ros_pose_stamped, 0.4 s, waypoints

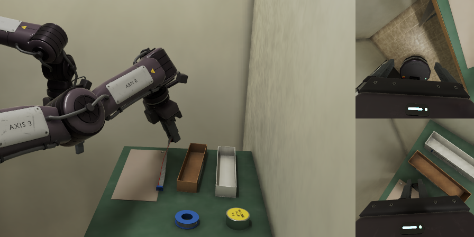R 761 -142 76, 38 -12 -92, -28 -96 1, 16. L 540 53 72, 0 0 -100, 0 -100 0, 110. Camera -47 -818 530, 72 59 -36, 64 -77 1
right_pose: {position: {x: 0.7611, y: -0.1417, z: 0.0761}, orientation: {x: 0.969, y: -0.139, z: 0.201, w: 0.032}}
right_gripper: {position: 0.0164}
left_pose: {position: {x: 0.5399, y: 0.0528, z: 0.0725}, orientation: {x: -1.000, y: 0.000, z: 0.000, w: 0.000}}
left_gripper: {position: 0.1100}

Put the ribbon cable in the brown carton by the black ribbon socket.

right_pose: {position: {x: 0.7112, y: -0.1917, z: 0.2187}, orientation: {x: 0.964, y: -0.166, z: 0.204, w: 0.032}}
right_gripper: {position: 0.0000}
left_pose: {position: {x: 0.5399, y: 0.0529, z: 0.0727}, orientation: {x: -1.000, y: 0.000, z: 0.000, w: 0.000}}
